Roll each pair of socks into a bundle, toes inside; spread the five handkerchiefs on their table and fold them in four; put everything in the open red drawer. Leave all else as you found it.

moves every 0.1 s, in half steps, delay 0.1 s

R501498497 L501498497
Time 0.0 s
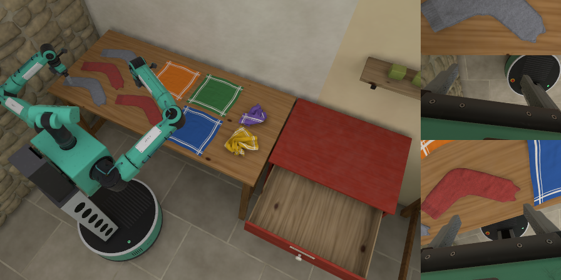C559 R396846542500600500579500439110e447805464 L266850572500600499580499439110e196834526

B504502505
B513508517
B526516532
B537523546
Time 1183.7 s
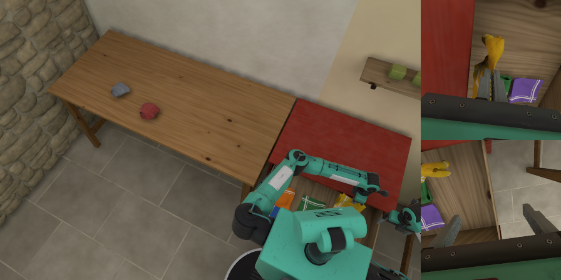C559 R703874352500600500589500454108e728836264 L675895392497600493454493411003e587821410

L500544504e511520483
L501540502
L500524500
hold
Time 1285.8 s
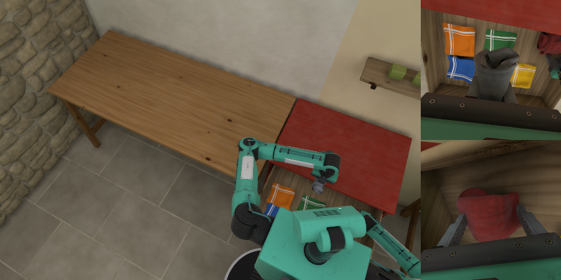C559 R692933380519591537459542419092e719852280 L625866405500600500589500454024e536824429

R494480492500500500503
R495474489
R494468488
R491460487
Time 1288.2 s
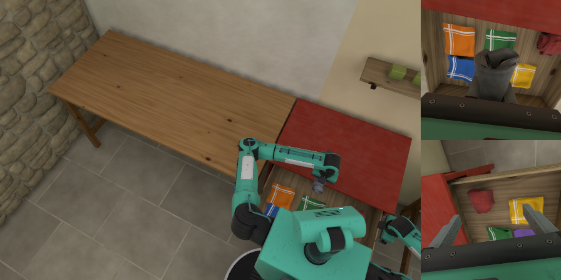C559 R693875349511597521456524413108e733817258 L626866405500600500589500454024e537824429

R519466459495500503500
R518470457493502504500
R518474460493502504500
R511484474
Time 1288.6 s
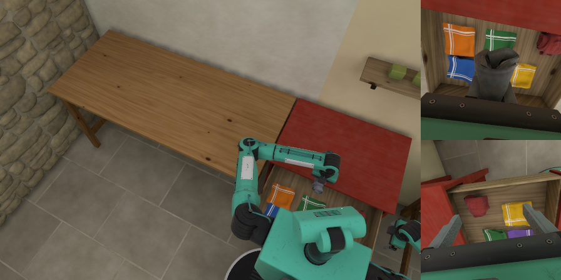C559 R697869340509598517455519413108e733808249 L626866405500600500589500454024e536824429

hold
hold
hold
hold
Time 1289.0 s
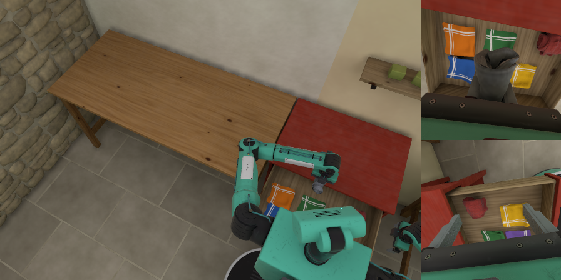C559 R698868338508598516455518413108e732804245 L626866405500600500589500454024e536824429

hold
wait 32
L520508487
L542518476
R497498499 L551524472
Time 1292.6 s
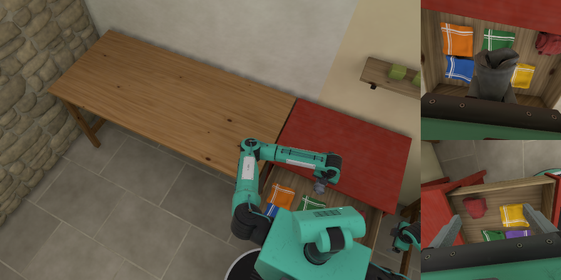C559 R698867338508598516455518413108e732804245 L629868404500600500589500454024e538824429

L549524473
L544526473
L541530475
L540532477
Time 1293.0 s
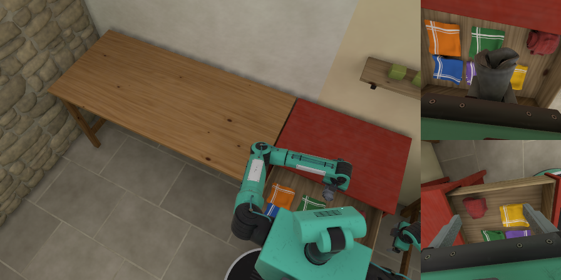C559 R698868338508598516455518413108e732804246 L640874398500600500589500454024e550828426

L538532478
L535532480500498500500
L531534482
L528536484e528512484
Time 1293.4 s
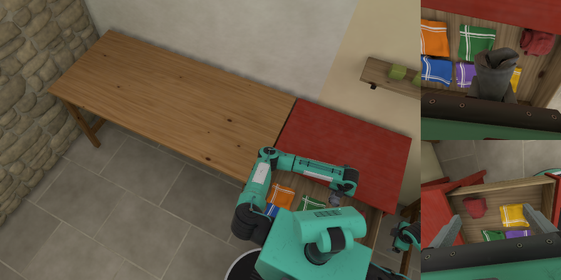C559 R698868338508598516455518413108e732804246 L648882393499600500589501454024e559832421

L522538486e523512484
L520542487e520516483
L519546488
L518550486
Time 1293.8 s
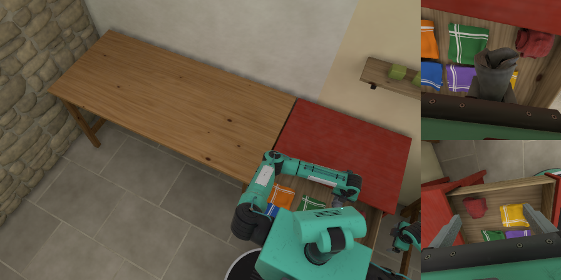C559 R698868338508598516455518413108e732804246 L654891391499600500589501454024e564835417

L517554489
L515560490
L515562490
L516560492
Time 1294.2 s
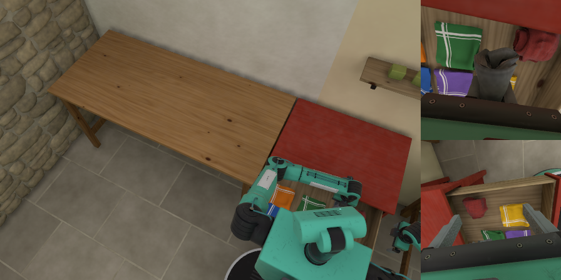C559 R698868338508598516455518413108e732804246 L658904388499600500589501454024e568840413

L512560492
L508560494e511520478
L508556494e512516480
L505550497
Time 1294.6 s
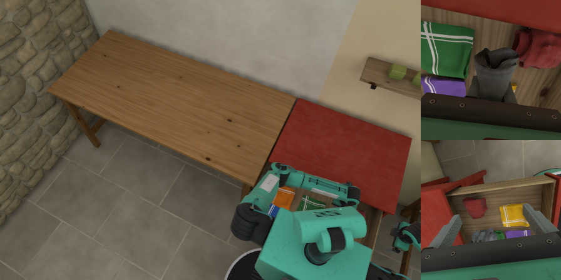C559 R698868338508598516455518413108e732804246 L660916387499600500589501454024e571846407

L503544496499498498500
L501538497
L497536499
L498532501
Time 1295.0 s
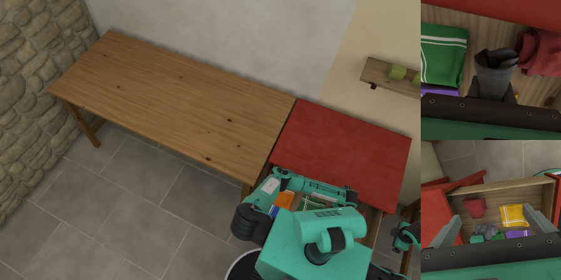C559 R698867338508598516455518413108e732804246 L662928386500600500589500455024e573850403

L498532501
L499530498
L499526498
L499524498
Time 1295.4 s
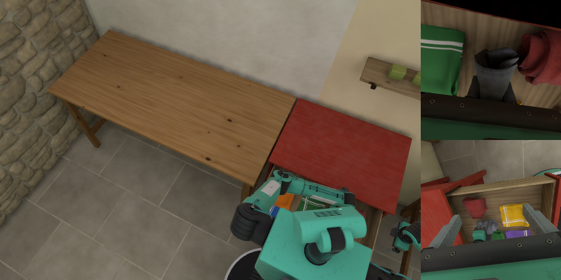C559 R698868338508598516455518413108e732804246 L661935387500600500589500455024e573853400

L497524499
L497522499
L497516499
L498508501
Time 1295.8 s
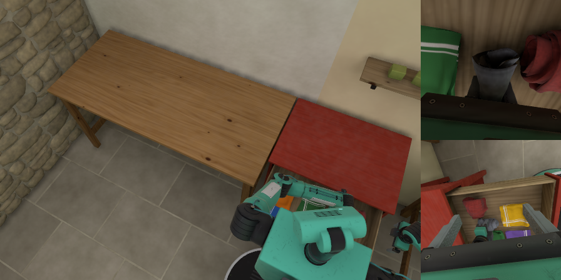C559 R698867338508598516455518413108e732804246 L661940386500600500589500454024e574855397

hold
hold
L497502499500500500505
L499502498
hold
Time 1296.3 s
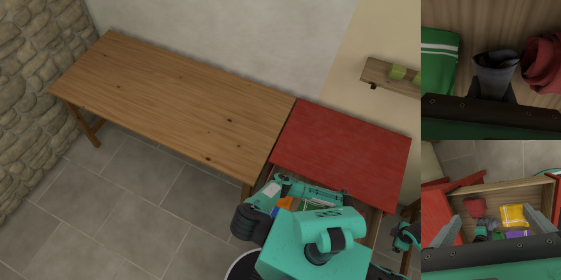C559 R698868338508598516455518413108e732804246 L661941386500600500589500454024e574856397

hold
L497500499500500500506
hold
L499500498500500500509
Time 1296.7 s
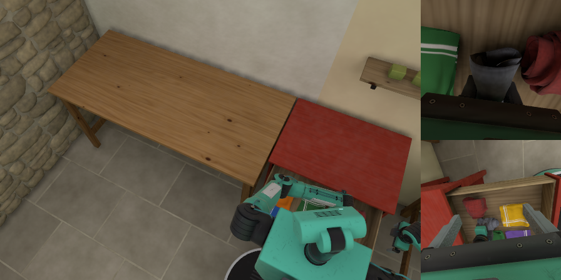C559 R698868338508598516455518413108e732804246 L662942386500600500589500454036e574856397

hold
L500498500500500500508
hold
L499496498502500499508
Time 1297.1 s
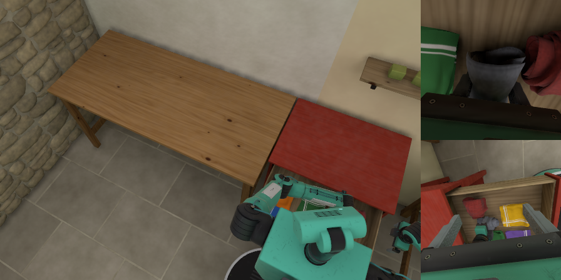C559 R698868338508598516455518413108e732804246 L662942386499600500589500454053e575856396

Le503494501
L497498499500500500509
hold
L499498498499500498508
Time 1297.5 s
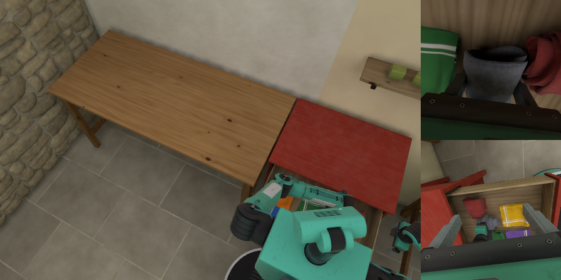C559 R698867338508598516455518413108e732804246 L662942386500600500589500454070e575855397

hold
L498498501500500500500
hold
hold
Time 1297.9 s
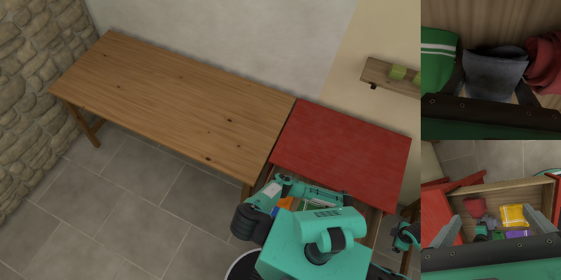C559 R698868338508598516455518413108e732804246 L662942386500600500589500454078e575855397

L497498499
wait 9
L497496499500500500503
L497494499500500500505
L500490500
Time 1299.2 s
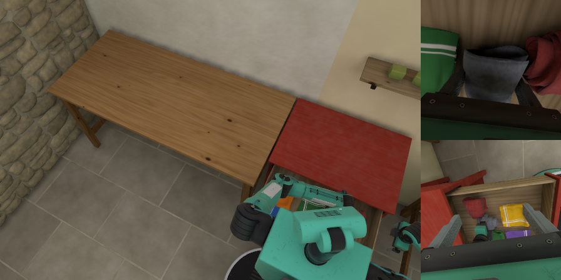C559 R698868338508598516455518413108e732804246 L662942386500600500589500454083e575855397

L499488498500500500503
L497486499
L497484499500500500504
L497480499
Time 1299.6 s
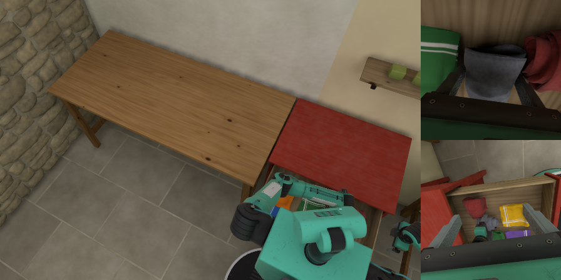C559 R698868338508598516455518413108e732804246 L662939386500600500589500454090e574854398

L497478499500500500503
L497476499
L497472499500500500504
L497468499
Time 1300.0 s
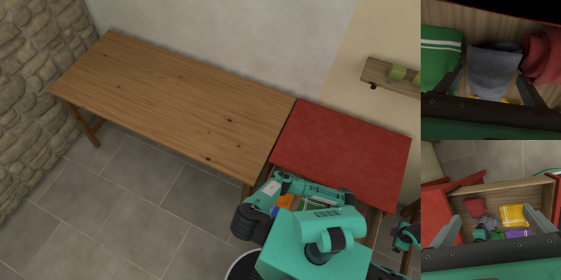C559 R698868338508598516455518413108e732804246 L662935386499600500589500454097e574853399

L497466499500500500503e498484514
L496464497e501482515
L496462497
L495458496
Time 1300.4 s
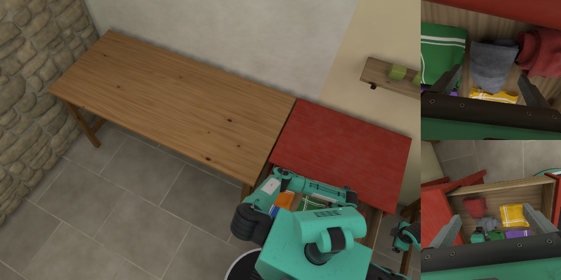C559 R698868338508598516455518413108e732804246 L662928386500600500589500454100e573850403

L493456495500500500504
L492454493
L490450489
L488448486
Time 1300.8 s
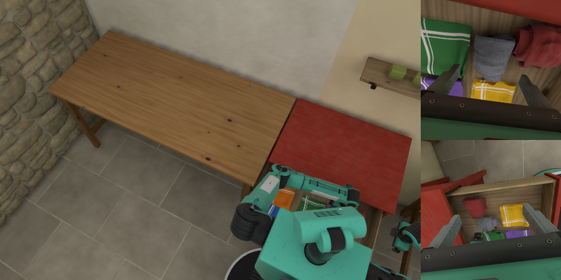C559 R698868338508598516455518413108e732804246 L661918385500600500589500455104e572847406

L486446485500500500504
L483442484e496476518
L483438484
L484434481
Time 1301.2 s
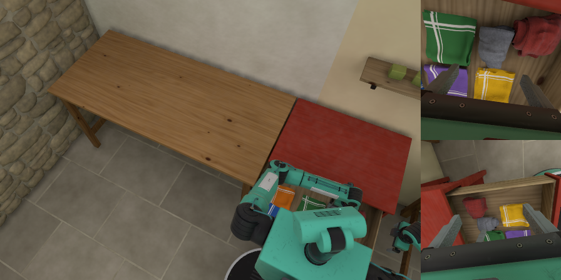C559 R698867338508598516455518413108e732804246 L658907382500600500589500455108e570844409

L481438480
L487462488
L494488496
hold
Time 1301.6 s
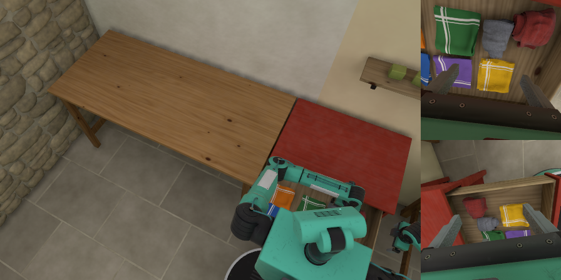C559 R698867338508598516455518413108e732804246 L656896378500600500589500455108e569840412

hold
L478484493
L458470488502500499500
L450464490
L450466490
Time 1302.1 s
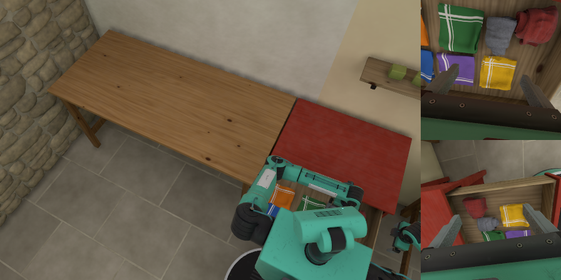C559 R698868338508598516455518413108e732804246 L653893377500600500589500455108e566840414

L450466490
L452466489e472488519
L450466490
L449466488
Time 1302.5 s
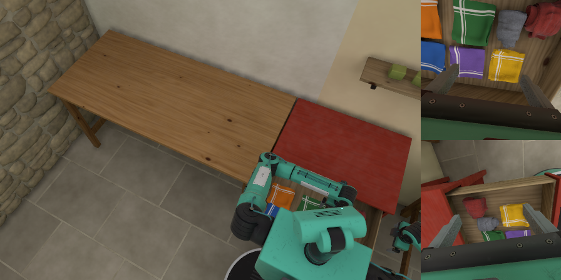C559 R698868338508598516455518413108e732804246 L641885375500600500589500455108e559838418

L451466487
L451466487
L451466487e479462524
L450466490e479450529
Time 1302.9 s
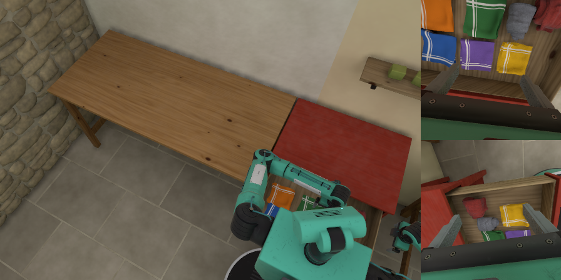C559 R698867338508598516455518413108e732804246 L631878372500600500589500455108e553836421

L450466490
L449466488
L452466489500502500500e479458520
L452466489e479444524
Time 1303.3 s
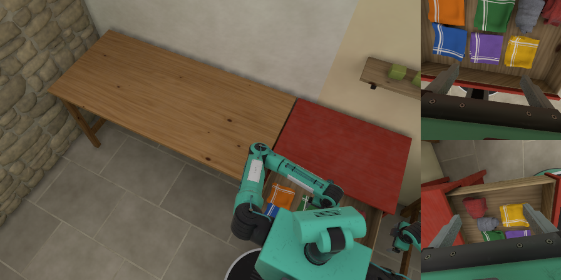C559 R698868338508598516455518413108e732804246 L620870370500600500589500455108e547829426

L451466487
L453468488
L470480495
hold
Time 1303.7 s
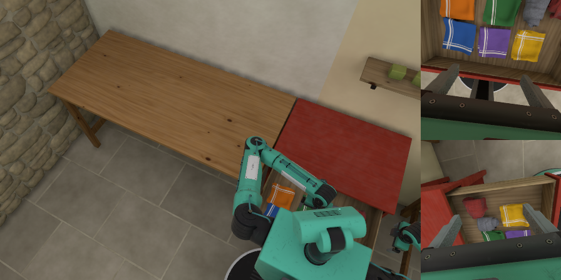C559 R698868338508598516455518413108e732804246 L611864368501600500589500454108e542821429

L497500499
hold
hold
hold
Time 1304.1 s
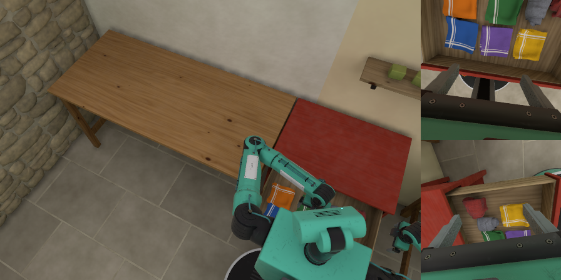C559 R698868338508598516455518413108e732804246 L609863367500600500589500454108e542820430

L497498499
hold
hold
hold
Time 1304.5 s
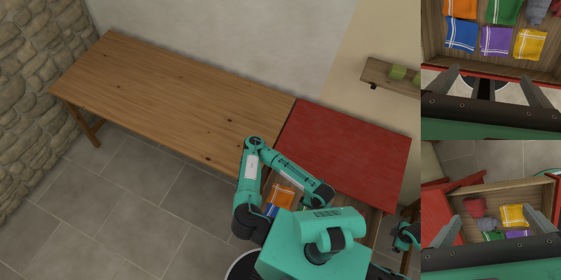C559 R698867338508598516455518413108e732804246 L609863367500600500589500454108e542820430

hold
hold
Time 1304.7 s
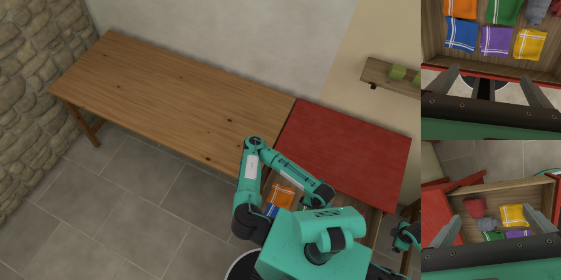C559 R698868338508598516455518413108e732804246 L609863367500600500589500454108e542820430

hold
hold
hold
hold
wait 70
done
